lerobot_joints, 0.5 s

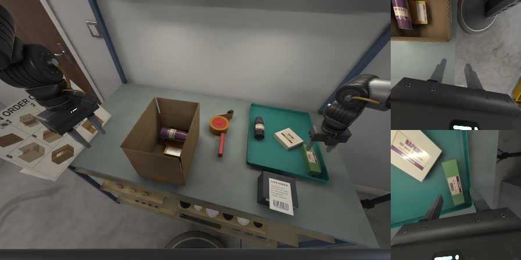R joints 101 57 -122 90 -76 -1 -44, 487 -529 953, -4 -19 -98, -22 -96 19, 64. L joints 132 49 -117 130 -73 28 55, 398 298 1147, -5 -9 -99, -91 42 1, 44. Torso joints 801. Base. Head 0 49. Camera 127 1 1493, 65 0 -76, 0 -100 0
{"right_j1.pos": 101.5, "right_j2.pos": 56.6, "right_j3.pos": -121.5, "right_j4.pos": 90.2, "right_j5.pos": -76.0, "right_j6.pos": -1.4, "right_j7.pos": -44.4, "right_grip.pos": 58, "left_j1.pos": 132.1, "left_j2.pos": 49.0, "left_j3.pos": -116.5, "left_j4.pos": 130.1, "left_j5.pos": -72.7, "left_j6.pos": 28.3, "left_j7.pos": 55.1, "left_grip.pos": 40, "t1.pos": 800.9, "forward.pos": 0.0, "left.pos": 0.0, "turn_left.pos": 0.0, "pan.pos": -0.1, "tilt.pos": 49.3}

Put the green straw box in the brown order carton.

{"right_j1.pos": 92.7, "right_j2.pos": 55.0, "right_j3.pos": -123.6, "right_j4.pos": 84.8, "right_j5.pos": -66.4, "right_j6.pos": -3.8, "right_j7.pos": -46.5, "right_grip.pos": 54, "left_j1.pos": 132.2, "left_j2.pos": 49.0, "left_j3.pos": -116.5, "left_j4.pos": 130.1, "left_j5.pos": -72.7, "left_j6.pos": 28.5, "left_j7.pos": 55.0, "left_grip.pos": 40, "t1.pos": 799.3, "forward.pos": -0.1, "left.pos": 0.0, "turn_left.pos": 0.0, "pan.pos": -0.1, "tilt.pos": 49.3}
